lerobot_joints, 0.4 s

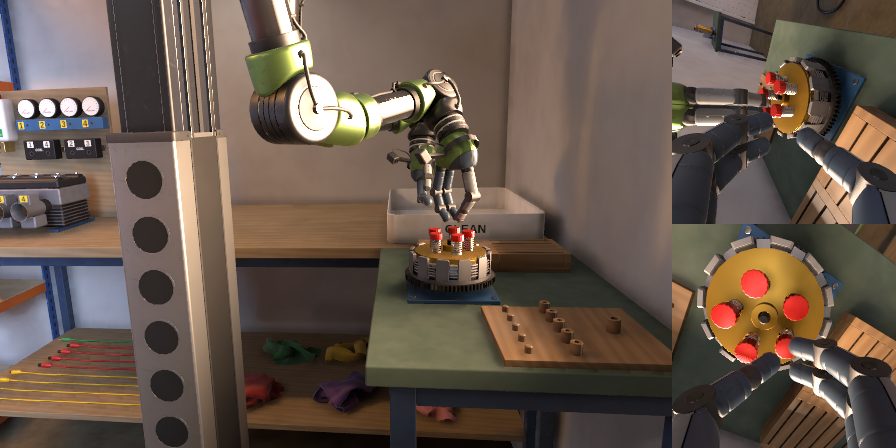R joints -50 9 92 -41 -108 -85, 402 60 990, 0 0 -100, -57 82 0, 7, tips 0 -12 143, 12 13 146, -12 11 145. L joints 23 -13 110 20 -108 -97, 361 175 1015, 9 -87 -48, -20 46 -87, 20, tips 0 19 146, 12 -18 146, -12 -18 147. Torso joints 811. Base. Camera 296 -873 1167, -13 97 -20, 99 12 -3
{"right_j1.pos": -50.4, "right_j2.pos": 8.8, "right_j3.pos": 92.0, "right_j4.pos": -40.6, "right_j5.pos": -108.1, "right_j6.pos": -84.9, "right_grip.pos": 5, "right_thumb_x.pos": 0.0, "right_thumb_y.pos": -11.8, "right_thumb_z.pos": 143.1, "right_index_x.pos": 11.5, "right_index_y.pos": 12.8, "right_index_z.pos": 145.7, "right_middle_x.pos": -11.5, "right_middle_y.pos": 11.0, "right_middle_z.pos": 144.9, "left_j1.pos": 22.9, "left_j2.pos": -13.0, "left_j3.pos": 110.3, "left_j4.pos": 19.9, "left_j5.pos": -108.4, "left_j6.pos": -96.8, "left_grip.pos": 16, "left_thumb_x.pos": 0.0, "left_thumb_y.pos": 19.3, "left_thumb_z.pos": 145.7, "left_index_x.pos": 11.5, "left_index_y.pos": -17.6, "left_index_z.pos": 146.2, "left_middle_x.pos": -11.5, "left_middle_y.pos": -18.1, "left_middle_z.pos": 146.6, "t1.pos": 810.5, "forward.pos": 0.0, "left.pos": 0.0, "turn_left.pos": 0.0}

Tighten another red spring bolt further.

{"right_j1.pos": -49.0, "right_j2.pos": -5.0, "right_j3.pos": 107.6, "right_j4.pos": -33.6, "right_j5.pos": -80.6, "right_j6.pos": -123.1, "right_grip.pos": 15, "right_thumb_x.pos": 0.0, "right_thumb_y.pos": -18.3, "right_thumb_z.pos": 144.5, "right_index_x.pos": 11.5, "right_index_y.pos": 17.8, "right_index_z.pos": 146.5, "right_middle_x.pos": -11.5, "right_middle_y.pos": 17.9, "right_middle_z.pos": 145.7, "left_j1.pos": 22.9, "left_j2.pos": -13.0, "left_j3.pos": 110.3, "left_j4.pos": 19.9, "left_j5.pos": -108.4, "left_j6.pos": -96.8, "left_grip.pos": 16, "left_thumb_x.pos": 0.0, "left_thumb_y.pos": 19.6, "left_thumb_z.pos": 145.8, "left_index_x.pos": 11.5, "left_index_y.pos": -17.2, "left_index_z.pos": 146.1, "left_middle_x.pos": -11.5, "left_middle_y.pos": -18.5, "left_middle_z.pos": 146.7, "t1.pos": 810.5, "forward.pos": 0.1, "left.pos": -0.1, "turn_left.pos": 0.0}
